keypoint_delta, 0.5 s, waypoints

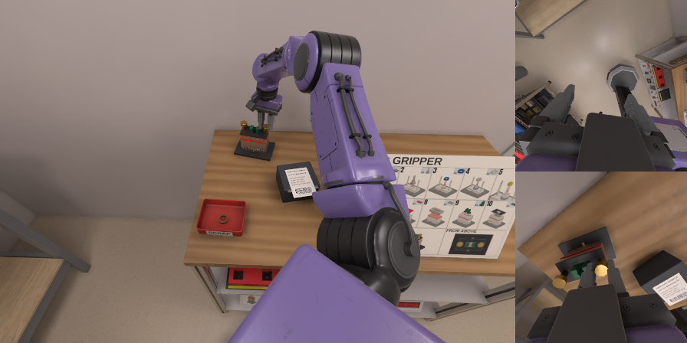R 30 537 679, 0 100 0, 91 0 -41, 25. L -544 161 -180, 0 100 0, 64 0 77, 94. Base. Head -50 49. Camera 671, 0 76 65, 100 0 0

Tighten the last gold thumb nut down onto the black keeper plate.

R500500500545500517455500483 L499500499501500501501501501 B500500500 E501500
